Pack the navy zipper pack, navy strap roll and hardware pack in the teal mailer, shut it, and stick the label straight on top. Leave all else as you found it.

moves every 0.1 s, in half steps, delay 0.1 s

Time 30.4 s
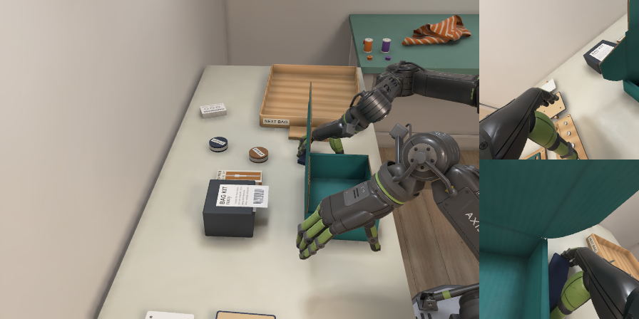C536 R550684502494600498416496555096t516483620i521612621m504612623r488604622l472606600e613650555 L538643385500600500600500492096t515512623i521394624m504394625r487393622l472396602e603630329

R514460515t498507501i499489503m501490502e508476512
R518458519
R518462519
R512476513
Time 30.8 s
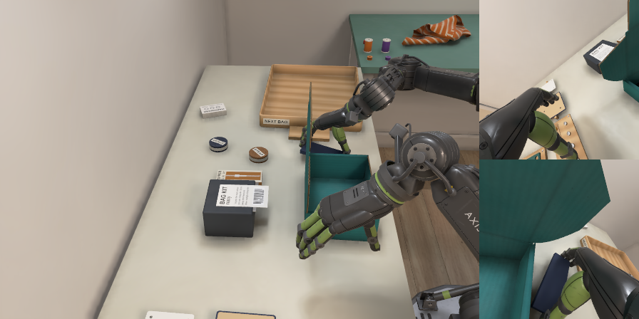C536 R552676506494600498416496555096t516483620i521611621m504611623r488604622l472606600e615646558 L538642385500600500600500492096t515512623i521394624m504394625r487393622l472396602e603630329

hold
hold
hold
R517476504500498500500
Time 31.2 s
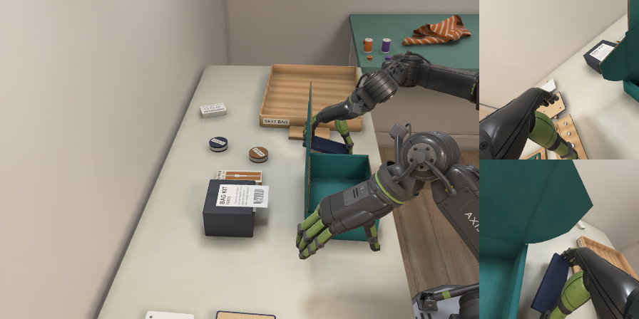C536 R553674507494600498416496555096t516482620i521611621m504611623r488604622l472606600e615646558 L538643385500600500600500492096t515512623i521394624m504394625r487393622l472396602e603630329

R534452507500494500500
R548438510500472500500
R552434512501450499500
R555434512501440499500t497506501m500490502
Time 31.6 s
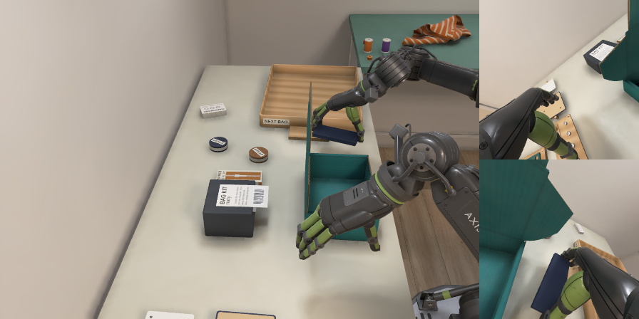C536 R561664509495600498409496542096t516482620i521611621m504611623r488604622l472606600e620642562 L538643385500600500600500492096t515512623i521394624m504394625r487393622l472396602e603630329

R554438505500438500500
R542450475500438500500
R526460443500438500500e497486500
R512470424501438499500e469490487
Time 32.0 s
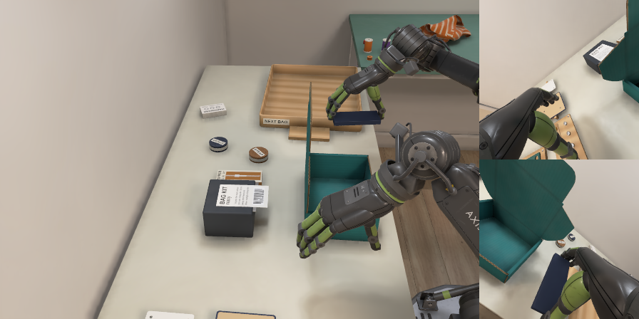C536 R571652504496600496401496490096t515482619i521611621m504610624r488604622l472606600e631637569 L538642385500600500600500492096t515512623i521394624m504394625r487393622l472396602e603630329

R502478419503438500500e453498478
R495486418501438501500e445502469
R489490417500438500500e442506464
R483496420500440500500e439508458
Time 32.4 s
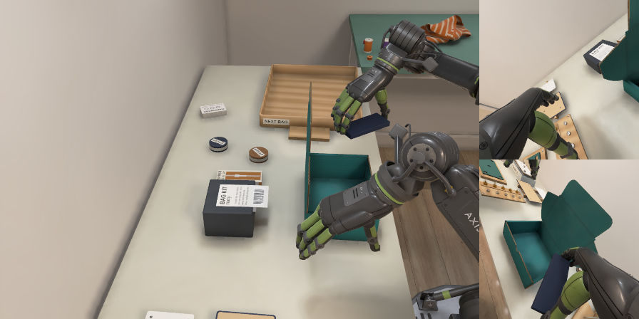C536 R571649488498600497413497451096t515482619i521611621m504610624r488604622l472606600e623637564 L538643385500600500600500492096t515512623i521394624m504394625r487393622l472396602e603630329

R479502418501438501500
R475506420501438501500
R472508422500438503500
R472516425499438501500t499507502i500490503
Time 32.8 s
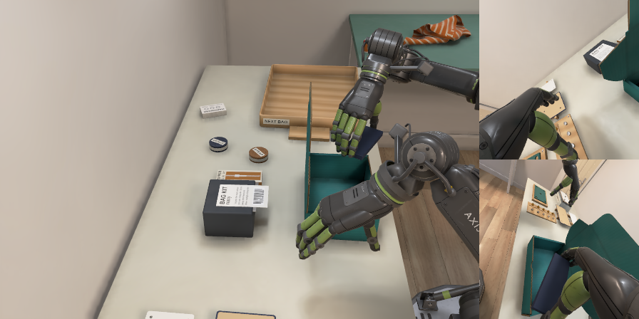C536 R565649470499600497445497417096t515482619i521611621m504610624r488604622l472606600e609639553 L538642385500600500600500492096t515512623i521394624m504394625r487393622l472396602e603630329

R474524434500440503500
R483536458500450503500
R495540486500462503500
R501524499499478501500
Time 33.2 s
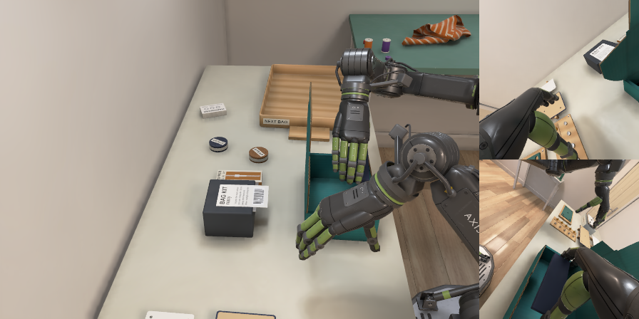C536 R560656458500600497483497402096t515481619i521610621m504610624r488604622l472606600e598643539 L538643385500600500600500492096t515512623i521394624m504394625r487393622l472396602e603630329

R503506503
hold
R501498501
R499502501
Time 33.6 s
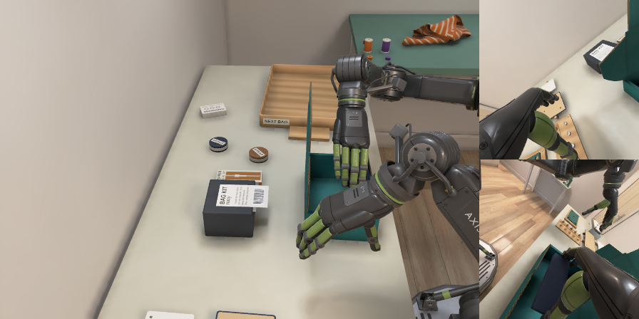C536 R560658458500600496489496401096t515481619i521610621m504610624r488604622l472606600e598646538 L538642385500600500600500492096t515512623i521394624m504394625r487393622l472396602e603630329

R487516504
R477534505
R474558505
R480574505e510532505
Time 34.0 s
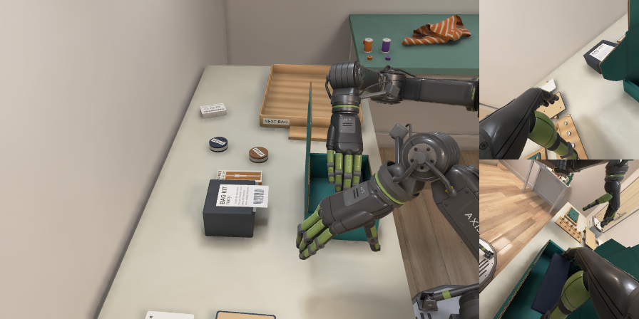C536 R556666459500600496489496401096t515481619i521610621m504610624r488604622l472606600e598650538 L538643385500600500600500492096t515512623i521394624m504394625r487393622l472396602e603630329

R490576504
R499566501
R503554500t500507502m500491502
R501536501t500506502i500492503m500493502
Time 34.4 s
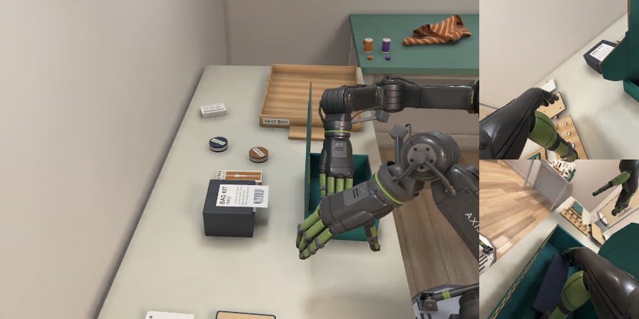C536 R555681459500600496489496401096t515481619i521610621m504610624r488604622l472606600e600657539 L538643385500600500600500492096t515512623i521394624m504394625r487393622l472396602e603630329

R503518503t500502501i500498501m500498501
Rt499499499i500501499m500501499r500501500l500501499
R501498501t499497498i500503498m500503498r500504499l500503498
Rt499495497i500504497m500504497r500506498l500505496
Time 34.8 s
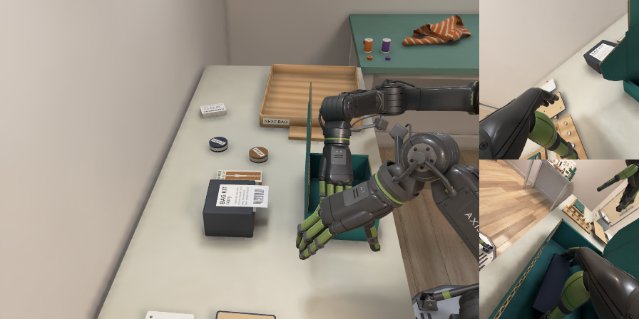C536 R555684459500600496489496401096t515480619i521612620m504612623r488605622l472607600e601658539 L538643385500600500600500492096t515512623i521394624m504394625r487393622l472396602e603630329

Rt502491495i500510493m500509492r500512493l500510492
Rt498493496i500507495m500509493r500511493l499509493
Rt500497497m500506495r500509494
Rm500502499r500506496
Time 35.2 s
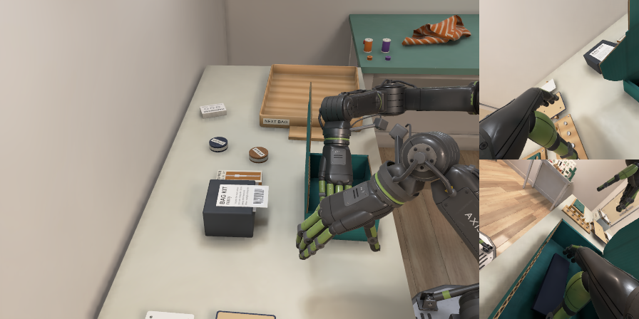C536 R554684459500600496489496401096t514471614i521621614m504622615r488619614l471618591e601658539 L538643385500600500600500492096t515512623i521394624m504394625r487393622l472396602e603630329

Rt501501500
hold
hold
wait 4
R504470502
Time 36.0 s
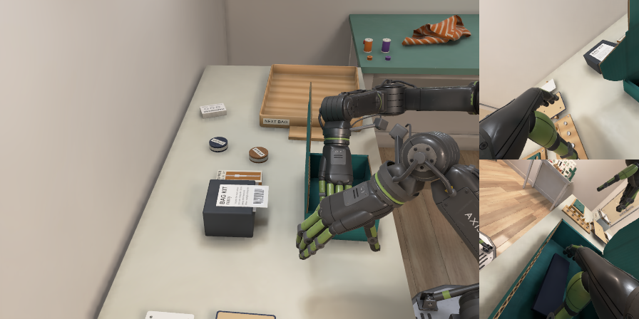C536 R555684459500600496489496401096t515473614i521621614m504622615r488622612l471618591e601658539 L538643385500600500600500492096t515512623i521394624m504394625r487393622l472396602e603630329

R507438502t500503502i500495503m500494504r500494504l501495504
R510412502t500512507i500489507m500487508r500488508l501489509
R515400505t500512507i500490507m500488508r500488508
R522396521501506501500i500491507m500488506r500488505l500489508
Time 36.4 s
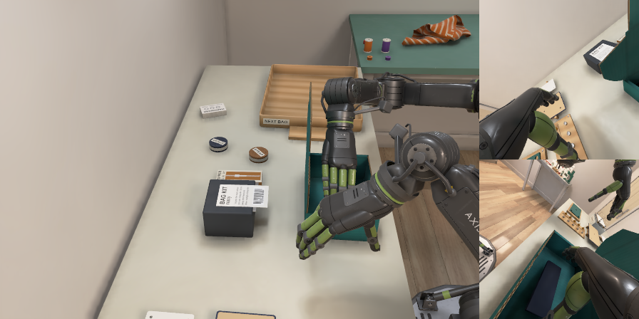C536 R556670459500600496489496401096t515479618i521614619m504613621r488614618l472611598e599653538 L538643385500600500600500492096t515512623i521394624m504394625r487393622l472396602e603630329

R530404538501516501500t500504502i500490505m500488502r500487502l500491506
R537422561500524500500t500503502i500488504m500488501r500489501l500491505e532458552
R543442580499526499500t500507503i500490502m500488500r500489500l501492504
R547460592500528497500t500510502i500493500m500494500r500494500l500497501
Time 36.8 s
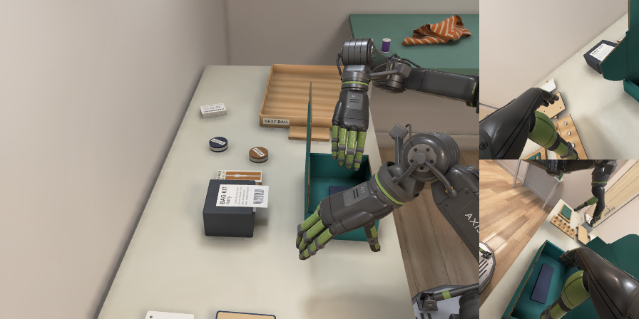C536 R562651469498600497476497403096t515486622i521600625m504598625r488598621l472599605e602643545 L538643385500600500600500492096t515512623i521394624m504394625r487393622l472396602e603630329

R546474597501528499500t500511502i500495500m500495500r500496500l500498501
R541480601501528499500t500506500i500495500l500497501
R534484602501528499500t500505500
R520484604501528499500t500504500
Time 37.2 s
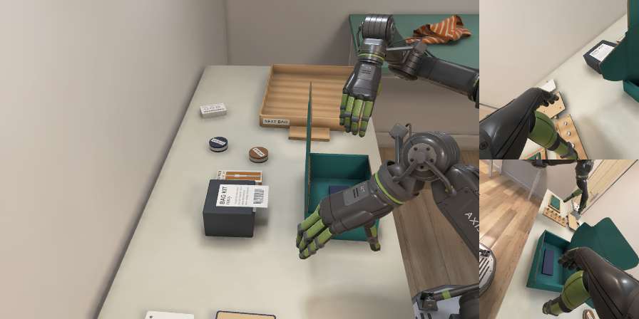C536 R571645491499600498456497410079t515498624i521593625m504592625r488593621l472594607e617640560 L538642385500600500600500492096t515512623i521394624m504394625r487393622l472396602e603630329

R504484605500528500500t500504500i500498500m500499500
R486484603500528500500t500501500i500499500m500500501e557488529
R468486601501528499500t500501500i500501500m500501500l500499501
R450488593501528499500i500501500
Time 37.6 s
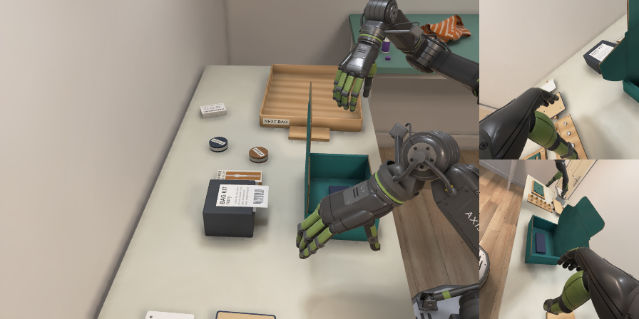C536 R570642514498600498437497422074t515502624i521591625m504592626r488593621l472593607e632639570 L538642385500600500600500492096t515512623i521394624m504394625r487393622l472396602e603630329

R435494579501528499500l500499500
R417504549503528500500l500501500
R404516520503528500500m500499500
R402524485501526501500l501500500
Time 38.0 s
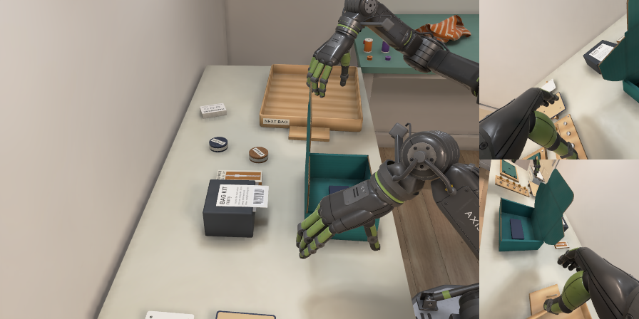C536 R552643529499600499421499439075t515502624i521592625m504592625r488593621l472594608e627638567 L538642385500600500600500492096t515512623i521394624m504394625r487393622l472396602e603630329

R405528459501524501500l501500500
R410532444501514501500
R416532439501506501500l499501500
R430528445e445500452
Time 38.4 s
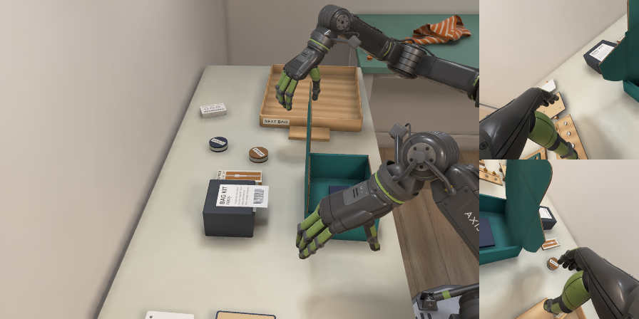C536 R532651519500600499414499449075t515502624i521592625m504592625r488593621l473594607e613639557 L538642385500600500600500492096t515512623i521394624m504394625r487393622l472396602e603630329

R447520457e459496462
R470510473
hold
hold
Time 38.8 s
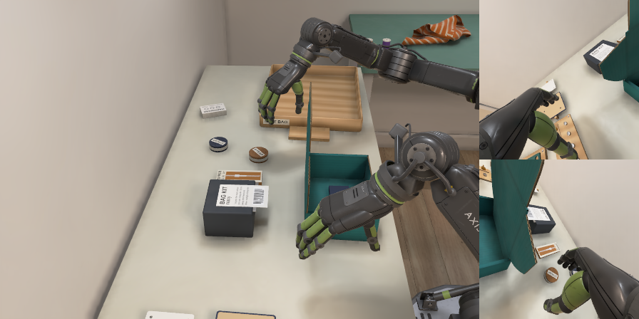C536 R524654513499600499414499449075t515502624i521592625m504592625r488593621l472594607e607639551 L538642385500600500600500492096t515512623i521394624m504394625r487393622l472396602e603630329

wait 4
R501496499
hold
R501498499
hold
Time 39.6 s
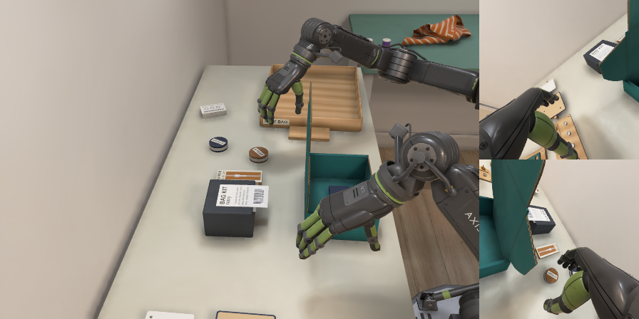C536 R524654513499600499414499449075t515502624i521592625m504592625r488593621l472594607e607639551 L538643385500600500600500492096t515512623i521394624m504394625r487393622l472396602e603630329

hold
B500497502
B500489510
B500478521
B501467531
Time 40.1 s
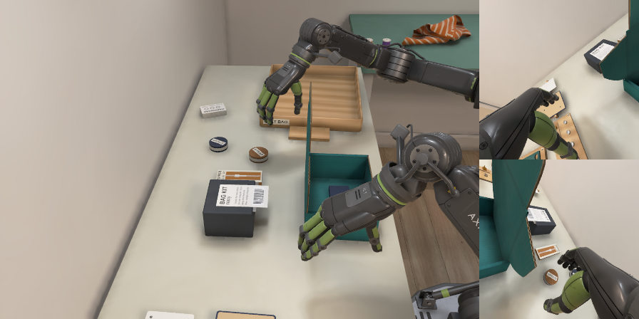C536 R523653512499600500415499447075t515502624i521592625m504592625r488593621l472594607e606639552 L539643385500600501600500494096t515512623i521394624m504394625r487393622l472396602e604630330

B501457539
B502448547
B503442553
B503438558
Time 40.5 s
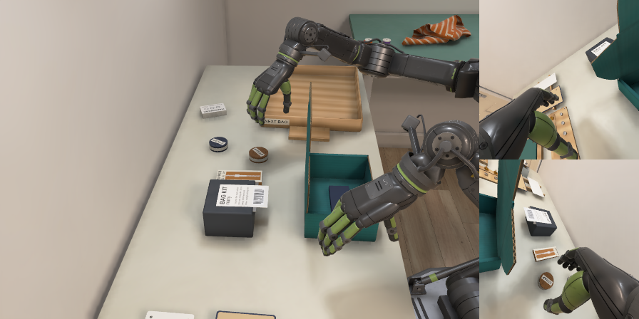C536 R516653514499600499422499437075t515502624i521592625m504592625r488593621l472594607e595639562 L548642389500600500600500506096t515512623i521394624m504394625r487393622l472396602e618630341

B503436560
B503436560
B503439557
B503443553
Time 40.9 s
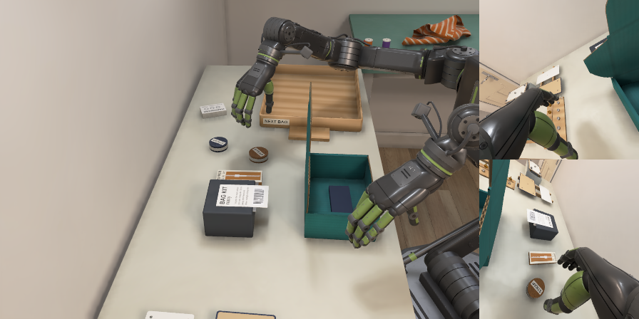C536 R506654512499600499435499424075t515502624i521592625m504592625r488593621l472594607e574639574 L560642396500600500597500524096t515512623i521394624m504394625r487393622l472396602e638630361

B502450546
B502458539
B501467531
B500478521
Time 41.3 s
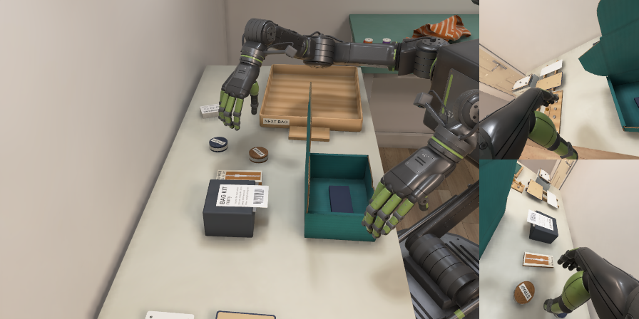C536 R498654511500600499446499416075t515502624i521592625m504592625r488593621l472594607e556639581 L567642403500600500593500537096t515512623i521394624m504394625r487393622l472396602e650630380

B500489510
hold
hold
hold
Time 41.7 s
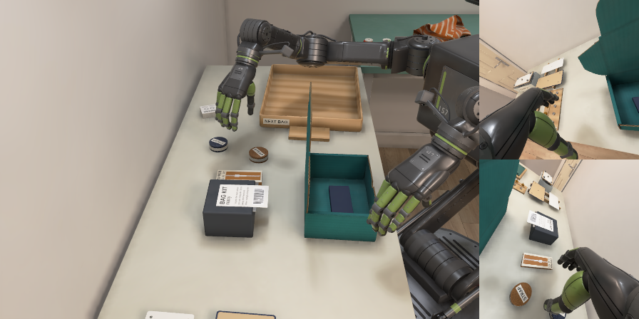C536 R496654509499600499448499414075t515502624i521592625m504592625r488593621l472594607e551639583 L569643403500600500592500540096t515512623i521394624m504394625r487393622l472396602e653630385

hold
hold
hold
hold
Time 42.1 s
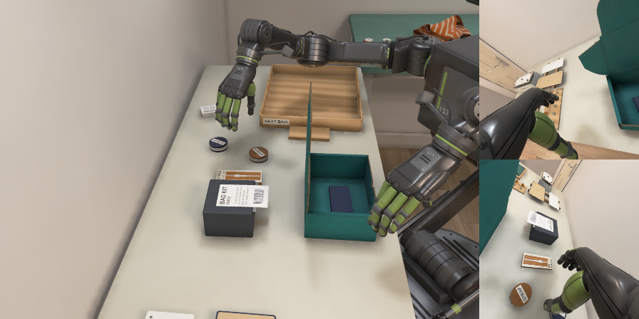C536 R496654510499600499448499414075t515502624i521592625m504592625r488593621l472594607e551639583 L569642404500600500592500540096t515512623i521394624m504394625r487393622l472396602e653630385

R490512512500508500500
R475528526500518500500
R462542538500528500500
R453550543500534500500
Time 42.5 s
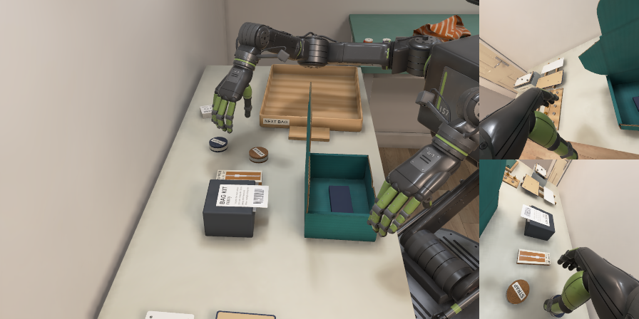C536 R491659514499600499438499421075t515502624i521592625m504592625r488593621l472594607e552641585 L569642404500600500592500540096t515512623i521394624m504394625r487393622l472396602e653630385

R449552547501536499500
R451550545501534499500
R459542538500528500500
R470532530501522501500
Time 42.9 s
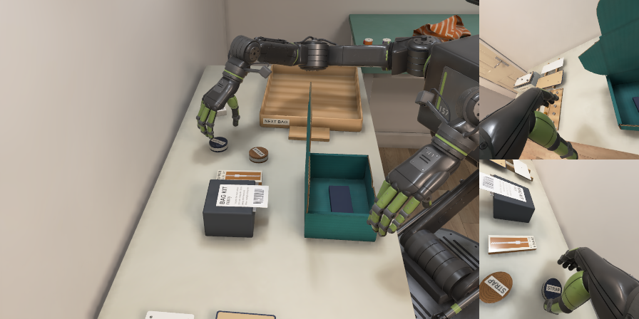C536 R481669523501600500422500437075t515502624i521592625m504592625r488593621l472594607e553644587 L568642404500600500592500540096t515512623i521394624m504394625r487393622l472396602e653630385

R484518518501512501500
R497504506
hold
hold
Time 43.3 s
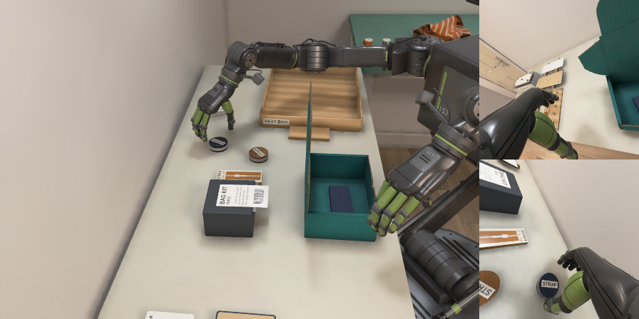C536 R478673526500600500417500444075t515502624i521592625m504592625r488593621l472594607e553646587 L569642404500600500592500540096t515512623i521394624m504394625r487393622l472396602e653630385

R501518504500502500500
R500538506
R501544504
R501534501t500505500i500495500m500495500r500494500l501495502
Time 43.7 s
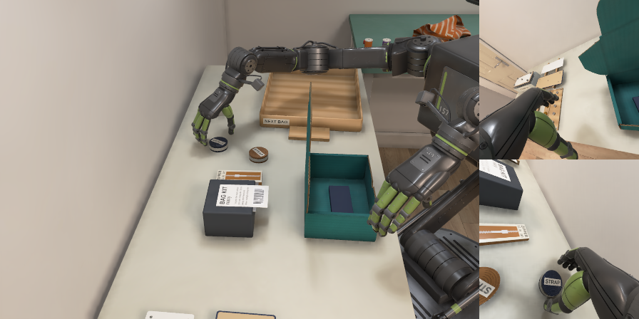C536 R478680527500600500417500444075t515502624i521592625m504592625r488593621l472594607e554649588 L569642404500600500592500540096t515512623i521394624m504394625r487393622l472396602e653630385

R503522500
R503512500i500495500m500495500r500495500l500495501
Rt500504500i500495500m500495500r500495500l500496500
Rt500504500i500495500m500495500r500495500l500496500
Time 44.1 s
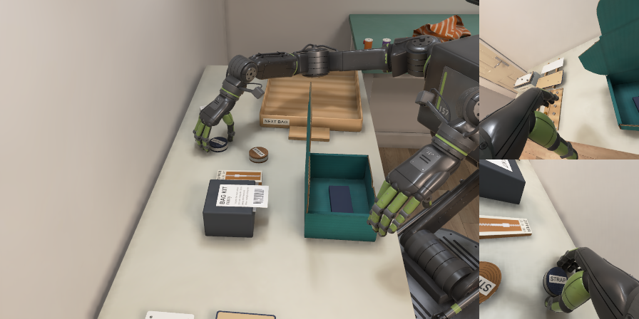C536 R478684527500600500417500444064t515507624i521586625m504586625r488587621l473588609e554650589 L569642404500600500592500540096t515512623i521394624m504394625r487393622l472396602e653630385

Rt500504500i500495500m500495500r500495500l500495500
Rt500504500i500495500m500495500r500495500l500495500
Rt500504500i500495500m500495500r500495500l500495500
Rt500504500i500495500m500495500r500495500l500496500
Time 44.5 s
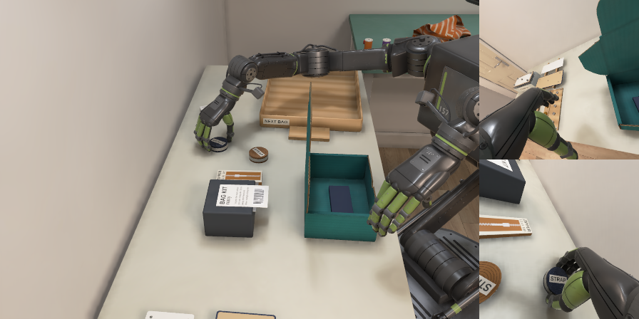C536 R478683527500600500417500444052t515512624i521579625m504579625r488579621l473581609e554650589 L569642404500600500592500540096t515512623i521394624m504394625r487393622l472396602e653630385

Rt500499500i500495500m500495500r500495500l500495500
Rt500501500i500499500m500500499r500495500l500495500
Rt500507500i500498500
Rt501514499i500497500m500499500
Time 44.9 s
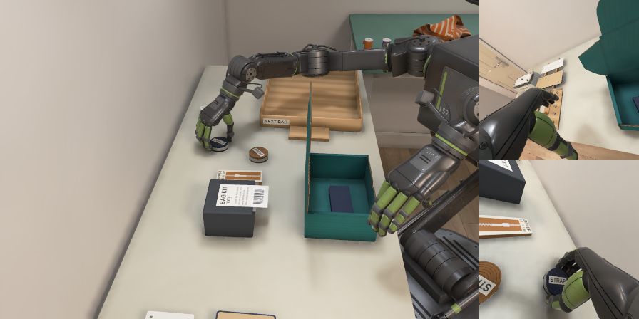C536 R478683527500600500417500444051t515511625i521577626m504577625r488574621l473575609e554650589 L569642404500600500592500540096t515512623i521394624m504394625r487393622l472396602e653630385

Rt501515498i500494499m500497500
Rt501512499m500496500
R500494500t501513498i499490498m500493499r500498500l500498500
R500472500
